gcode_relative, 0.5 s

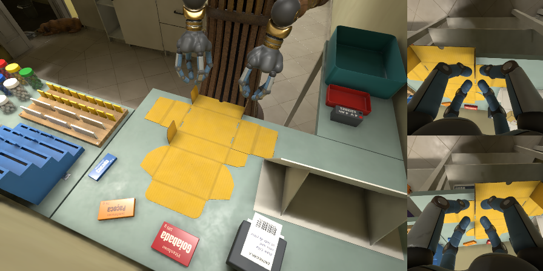R 419 -89 905, 31 7 -95, 72 63 29, 41, tips 0 -31 179, 30 0 179, 0 30 179, -31 0 179. L 440 150 905, 30 -13 -95, -59 75 -29, 30, tips 0 27 177, 23 0 175, 0 -23 175, -22 0 176. Base. Camera 1060 137 1463, -55 -16 -82, -28 96 1

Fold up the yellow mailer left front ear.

T1 G91 G1 X0.4 Y-0.8 Z-0.1 A0.1 B-0.1 C-0.2 S42.1
T2 G91 G1 X1.1 Y0.0 Z-0.3 A0.0 B0.0 C-0.2 S42.2
T2 M100 (index) 1.2 0.0 0.7
T2 M100 (middle) 0.0 -1.2 0.7
T2 M100 (ring) -1.5 0.0 0.5
